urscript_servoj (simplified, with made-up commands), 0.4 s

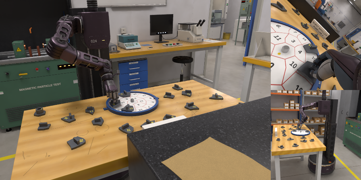R joints 75 23 -120 113 22 -75 113, 435 -15 42, 2 0 -100, 100 3 2, 6, tips 13 29 104, 20 48 105, 5 47 105, -8 36 47, -18 35 43. Torso joints 701. Base. Camera 1412 -298 497, -86 36 -36, 40 92 -3
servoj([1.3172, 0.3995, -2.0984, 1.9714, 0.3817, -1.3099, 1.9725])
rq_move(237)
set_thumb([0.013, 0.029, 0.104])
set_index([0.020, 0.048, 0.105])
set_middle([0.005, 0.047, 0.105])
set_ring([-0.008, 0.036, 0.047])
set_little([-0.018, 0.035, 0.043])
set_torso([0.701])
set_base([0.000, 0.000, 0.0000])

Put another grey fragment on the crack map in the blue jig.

servoj([1.2979, 0.4038, -2.1033, 1.9563, 0.3610, -1.2991, 1.9742])
rq_move(255)
set_thumb([0.013, 0.034, 0.102])
set_index([0.020, 0.045, 0.104])
set_middle([0.005, 0.044, 0.104])
set_ring([-0.008, 0.035, 0.048])
set_little([-0.018, 0.034, 0.043])
